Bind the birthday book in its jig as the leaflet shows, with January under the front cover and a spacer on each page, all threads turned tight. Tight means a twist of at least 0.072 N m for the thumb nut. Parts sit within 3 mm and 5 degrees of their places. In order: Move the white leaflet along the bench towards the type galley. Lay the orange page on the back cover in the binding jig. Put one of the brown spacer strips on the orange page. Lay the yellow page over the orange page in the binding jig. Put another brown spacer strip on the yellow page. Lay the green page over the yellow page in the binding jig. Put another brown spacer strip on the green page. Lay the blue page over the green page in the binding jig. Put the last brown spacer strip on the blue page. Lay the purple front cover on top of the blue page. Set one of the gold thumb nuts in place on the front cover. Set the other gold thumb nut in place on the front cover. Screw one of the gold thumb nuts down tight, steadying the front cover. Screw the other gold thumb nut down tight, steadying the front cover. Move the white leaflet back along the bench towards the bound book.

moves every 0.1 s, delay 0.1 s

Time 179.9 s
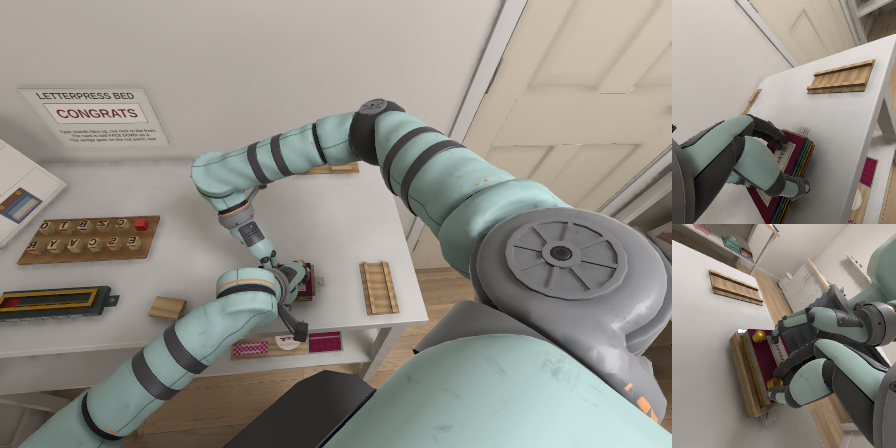C553 R472637326500600500544500410011t512527605i518552606m503551605e526565342 L487638311500600502464502407052t513493604i518428605m504428605e425604239 E460549

R501499500500555501500
R501499499500555501500t502509497i499493498m500498499e546496505
R502498499500555501500t502511496i499491497m500497499
R501498499500555501500
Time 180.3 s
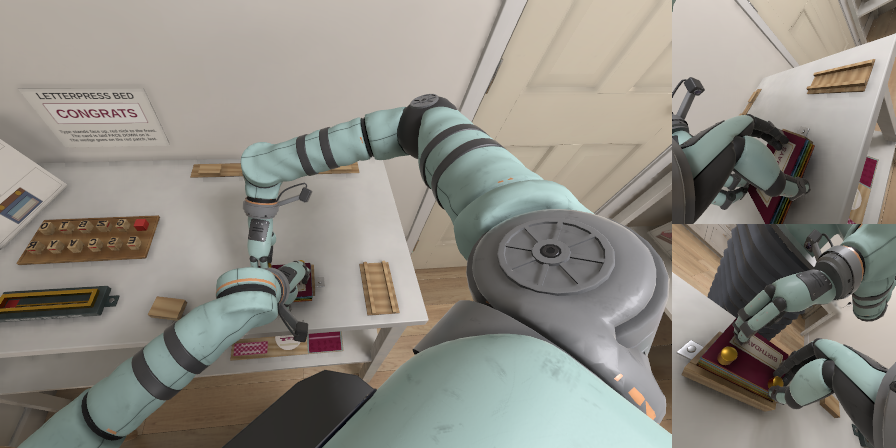C553 R472637326501600501462501407010t512528604i518552606m503551605e546563343 L487638311500600502464502407052t513493604i518428605m503428605e425604239 E460549

R501499499500551501500t502511497i499490497e528483500 Lm500498501
R501499498500542501500t502512496
R500498498500536501500i499489496m501496498
R500498498499530501500t501508498i500493498m500497499e507491500
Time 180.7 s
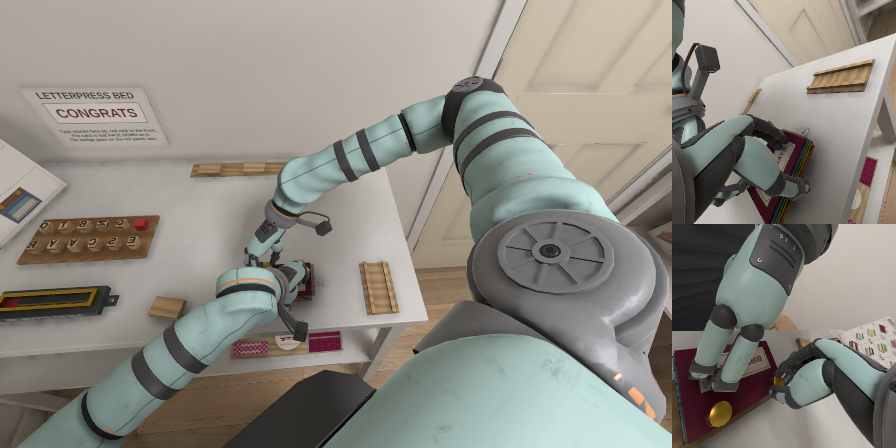C553 R472637326501600501411501455010t512529604i518552606m503551605e553554344 L487638311500600502464502407052t513493604i518428605m503427605e425604239 E460549

R500498498499516501500t500502500i500498500m500499500 L499506499m500499502
R500498498500500500500t500499500i500501500m500501500
R500499499500483500500i500502500m500502500e494500501
R500499500500472500500t501498500i500502500m500502500 Li500499501
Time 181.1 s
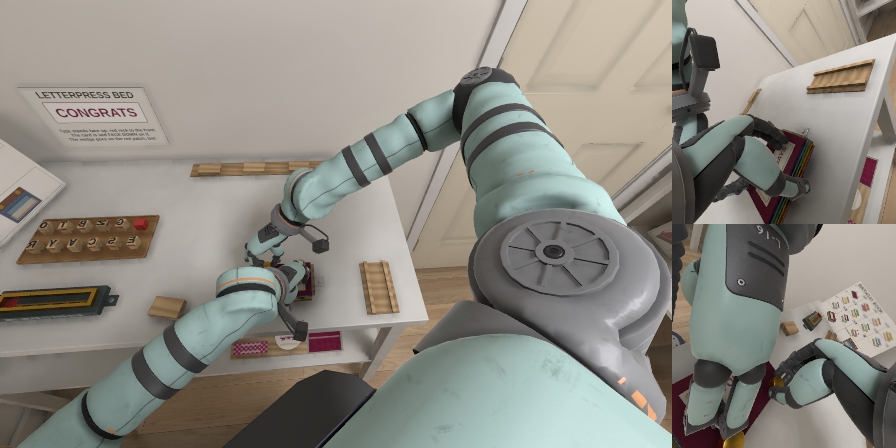C553 R472637326500600500405500468012t512528604i518553606m503552605e554554344 L487638311500600502464502407052t513493604i518429605m503428605e425604239 E460549

R500499499500466500500t500498500i500503500m500503500 Lm500498503
R499498499500458500500t500497500i500503500m500503500
R499498499500450500500
R499499500499446500500t500497500
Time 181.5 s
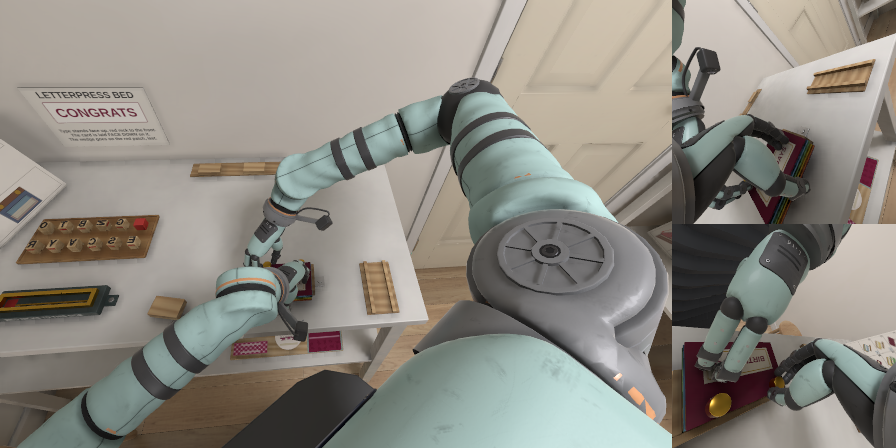C553 R472637326500600501438501422018t512526604i518557606m503555605e547561344 L487638311500600502464502407052t513493604i518428606m503428605e425604239 E460549

R498499500500445500500i500500499
R498498499501445500500t501498500i500499499e453503496
R499498499501445499500
R499499500501445499500
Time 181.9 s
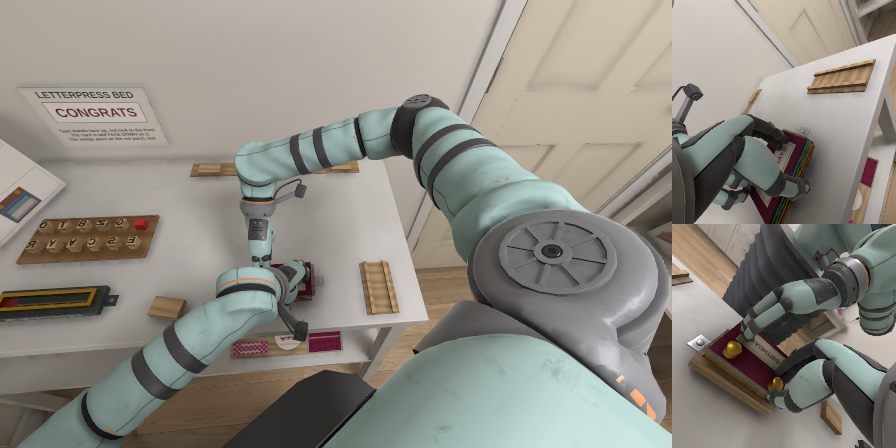C553 R472637326499600499517500401020t512523604i518556605m503556605e529564342 L487638311500600502464502407052t513493604i518428606m503428605e425604239 E460549

R499499500501445499500
R499499499502445499500e466496489
R499499499502445500500
R499499499501445500500
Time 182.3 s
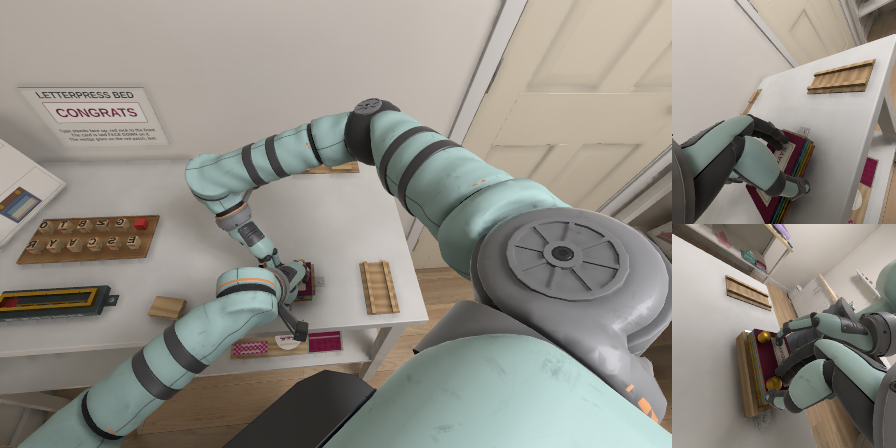C553 R471637326499600499584500446021t513523604i518556605m503556605e515564338 L487638311500600502464502407052t513493604i518428606m504428605e425604239 E460549

R500499499501448500500e486497495
R500498500502466500500
hold
Lm500498501
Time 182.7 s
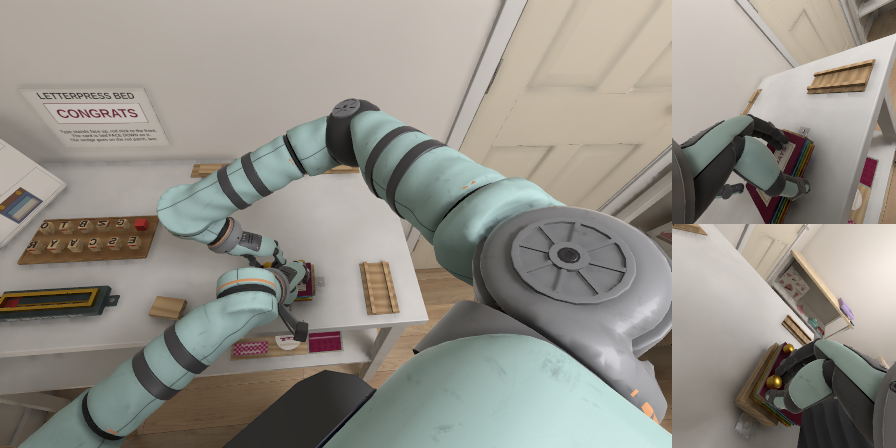C553 R471637326500600500600500505021t513523604i518556605m503556605e511563337 L487638311500600502464502407053t513493604i518428606m503428606e425604239 E460549

R500500500500500500500
hold
Rt500502500i500499500m500498500
R501499499500501500500t500504500i500496500m500495500 Li500501499
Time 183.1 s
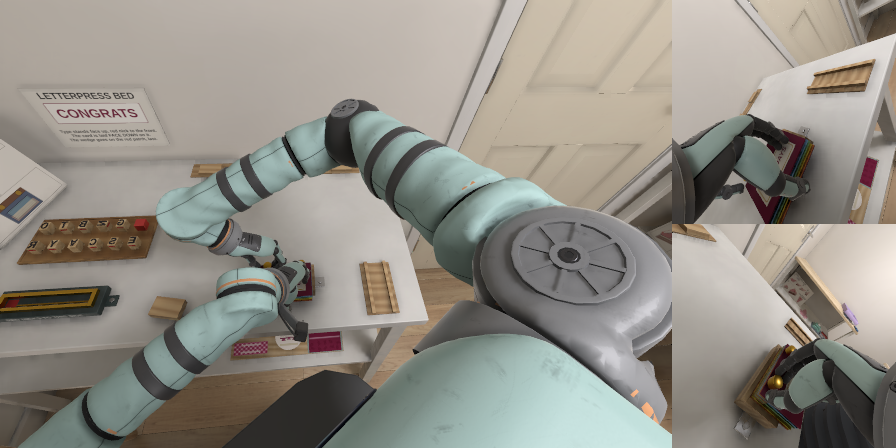C553 R471637326500600500600500505021t513523604i518556605m503556605e511563337 L487638311500600502464502407053t513493604i518427606m503428605e425604239 E460549

R501499499500504500500t500504500
R501499500500522500500t500504500i500500501m500496500
R501499501500543500500t500502499i500498499m500499499
R500499501500552500500t501511496i499492497m501497498
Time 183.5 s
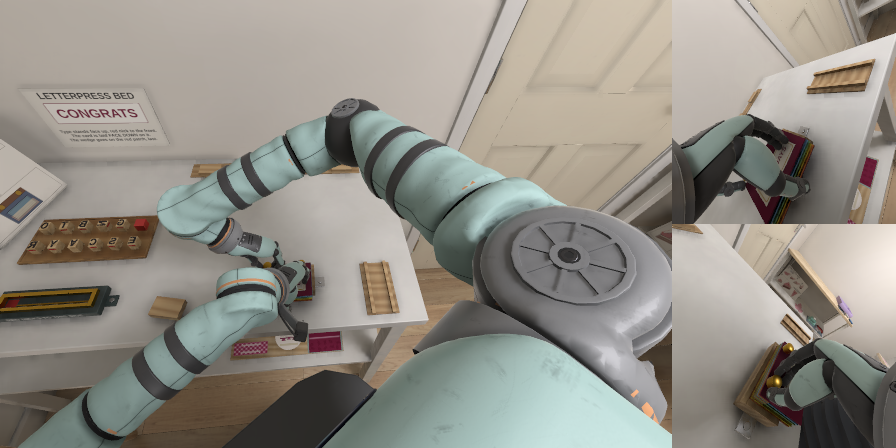C553 R471637326500600500598500482014t513527604i518555606m503551605e512563338 L487638311500600502464502407052t513493604i518429605m503427605e425604239 E460549

R501499501500554500500t502522491i499483494m501492497
R502499500500555500500t504529487i499479492m501490496 Lm499499502
R502498500500555501500t505531484i499478490m500490496
R502498500500554501500t506530485i498480491m500492496e539500510
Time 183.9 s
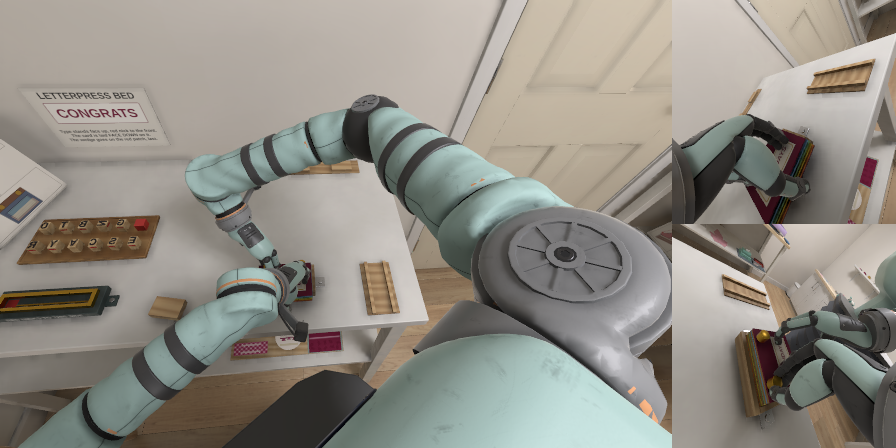C553 R472638326500600500552500415007t511529603i520551605m504548604e524564341 L488638311500600502464502407052t513493604i518429605m503428605e425604239 E460549

R503499499499554500500t507526488i497483493m500494498 Lm500498503
R503499498499554500500t509520492i497486495m501497499 Lm500498503
R503500498500554500500t511512495i495491496m501498499e545494504
R503502499500554500500t507504499i497496499m501500500
